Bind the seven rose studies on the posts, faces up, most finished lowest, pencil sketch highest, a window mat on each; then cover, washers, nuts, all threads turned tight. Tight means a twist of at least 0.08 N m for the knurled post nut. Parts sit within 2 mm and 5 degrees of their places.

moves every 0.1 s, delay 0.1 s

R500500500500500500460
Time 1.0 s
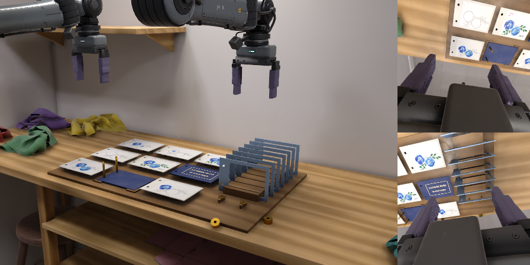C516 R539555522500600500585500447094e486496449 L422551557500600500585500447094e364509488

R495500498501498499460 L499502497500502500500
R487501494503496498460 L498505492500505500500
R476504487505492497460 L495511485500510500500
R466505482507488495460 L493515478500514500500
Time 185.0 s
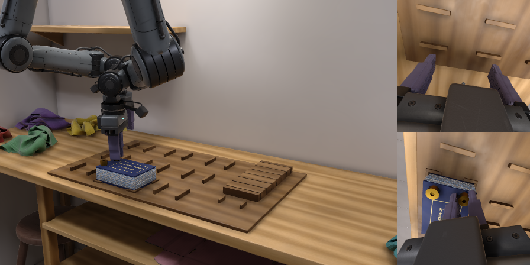C516 R442603532500600500515500599019e481526465 L435598584500600500447500415094e376527526

R500500501500543500500
R500500501500551500500
R501500501500551500500
R501500501501551500500
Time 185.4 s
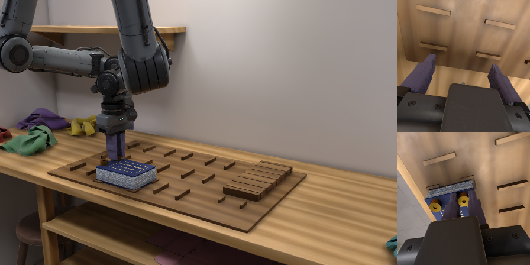C516 R442603532500600500573500568019e472530457 L435598584500600500447500415094e376527526

R501500501501551500500
R501500501500551500500
R501500501500551500500
R501500501501551500500
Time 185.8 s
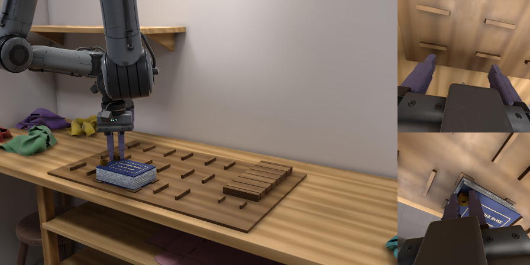C516 R442603532500600499599500486019e466531450 L435598584500600500447500415094e376527526

R501500501501550500500
R501500501501550500500
R502500501501551500500
R502500500500551500500
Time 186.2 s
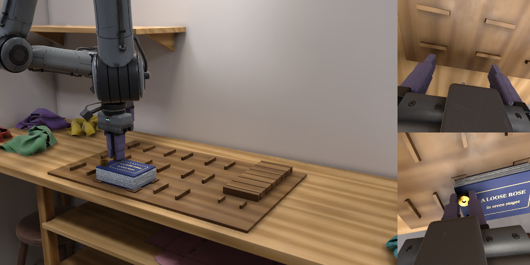C516 R442603532500600500560500420019e463532446 L435598584500600500447500415094e376527526

R502500500500551500500
R501501500500550499500
R501501500500550499500
R502501500501551500500
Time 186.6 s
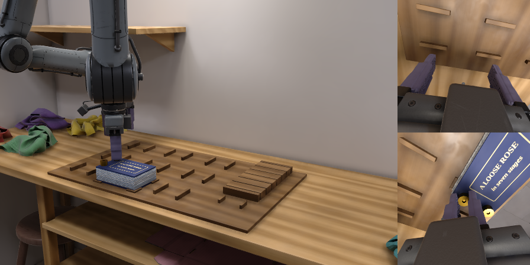C516 R442603532500600500497500400019e460532445 L435598584500600500447500415094e376527526

R501501500501551500500
R501501500500551500500e495500502
R501501500500550500500
R501501500500550499500
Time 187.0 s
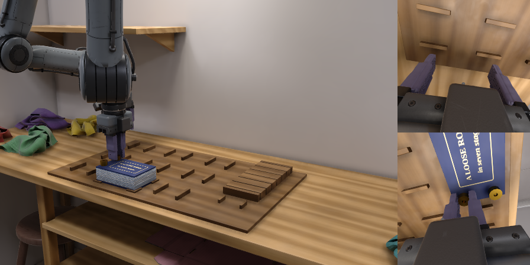C516 R442603532500600500421500439019e457532446 L435598584500600500447500415094e376527526

R501501500500551500500
R501501500500551500500
R501501500500547500500
R501501500500529500500
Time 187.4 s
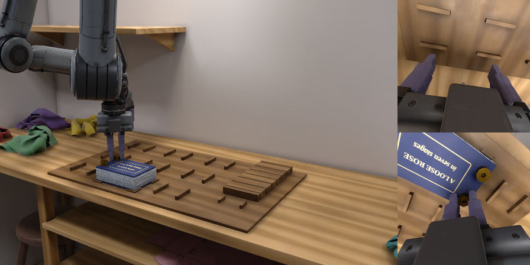C516 R442603532500600500400500505020e451531449 L435598584500600500447500415094e376527526

R501500500500511499500
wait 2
R501500500500500500510
R501500500500500500509
hold
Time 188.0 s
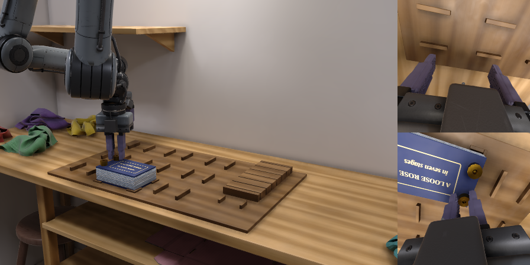C516 R442603532500600500400500509020e450531449 L435598584500600500447500415094e376527526

hold
hold
R499500501
R499499501
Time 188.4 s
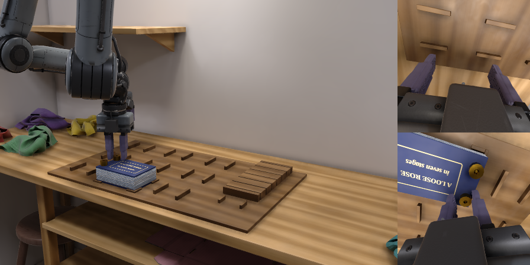C516 R442603532500600500400500509029e450531449 L435598584500600500447500415094e376527526

R500492500
R502484497
R505473492
R509465487
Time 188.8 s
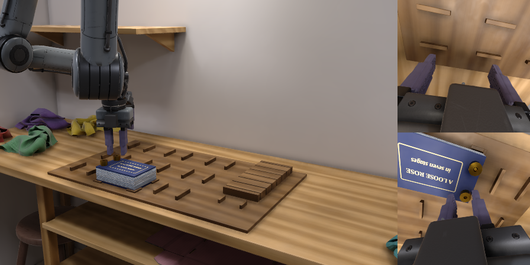C516 R443596530500600500400500509029e457532448 L435598584500600500447500415094e376527526

R512464483
R512466481e548497492
R510474484
R507483489
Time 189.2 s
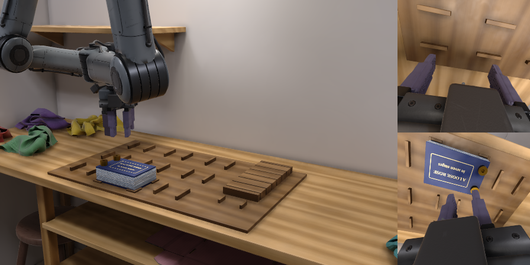C516 R449581522500600500400500509029e477531445 L435598584500600500447500415094e376527526

R503491495
hold
hold
hold
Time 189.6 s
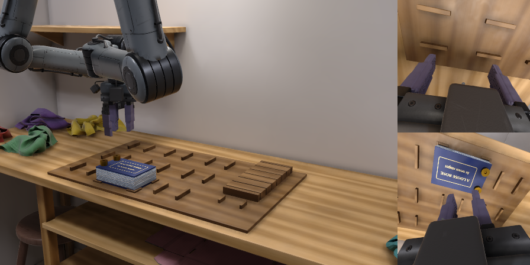C516 R449579522500600500400500509029e480530445 L435598584500600500447500415094e376527526

hold
hold
hold
hold
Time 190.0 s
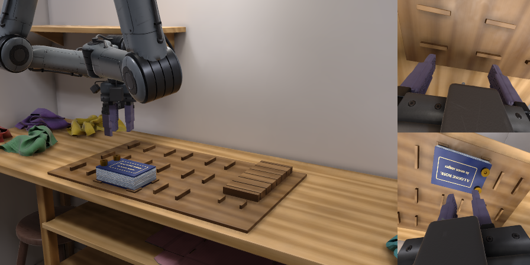C516 R449579522500600500400500509029e480530445 L435598584500600500447500415094e376527526

hold
hold
hold
hold
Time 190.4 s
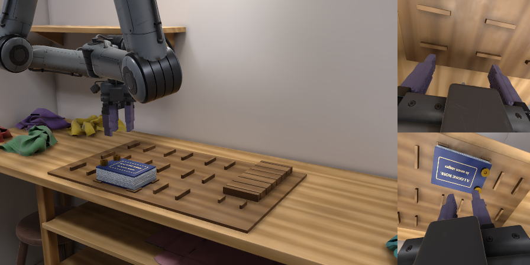C516 R449579522500600500400500509029e480530445 L435598584500600500447500415094e376527526

done
